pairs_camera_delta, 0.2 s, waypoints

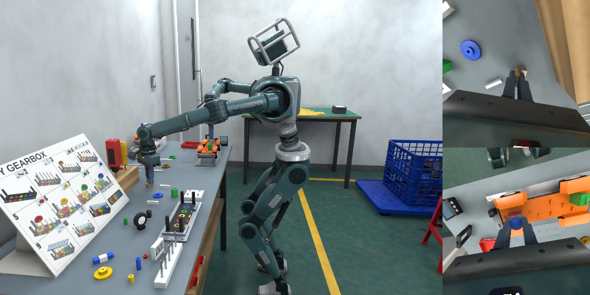R -57 -72 1649, 1 96 27, -12 27 -95, 24. L -301 140 1215, 1 96 27, -70 -19 69, 7. Base. Camera 1298, -1 -96 -27

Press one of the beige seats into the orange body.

R: position x=+0 y=+2 z=+1 rotation rx=-0.1 ry=+0.1 rz=-0.4 grip=+14 | L: position x=+0 y=+0 z=+0 grip=-7 | base forward=+0 left=+0 turn_left=+0.0
